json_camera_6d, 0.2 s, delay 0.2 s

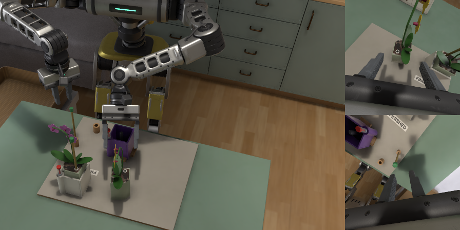R -342 -54 1306, -6 71 70, -81 37 -45, 29. L -157 90 1268, -1 100 -1, -100 -1 -8, 80. Base. Camera 1120, 7 -71 -70
{"right": {"position": [-0.342, -0.054, 1.306], "rotation": [0.581, 0.595, -0.556, -0.812, 0.371, -0.451], "gripper": 0.029}, "left": {"position": [-0.157, 0.090, 1.268], "rotation": [0.085, -0.007, -0.996, -0.996, -0.010, -0.084], "gripper": 0.080}, "base": [0.000, 0.000, 0.000]}

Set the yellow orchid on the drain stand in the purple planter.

{"right": {"position": [-0.342, -0.053, 1.306], "rotation": [0.581, 0.595, -0.556, -0.812, 0.372, -0.451], "gripper": 0.029}, "left": {"position": [-0.158, 0.152, 1.268], "rotation": [0.085, -0.004, -0.996, -0.996, -0.009, -0.085], "gripper": 0.074}, "base": [0.000, 0.000, 0.000]}
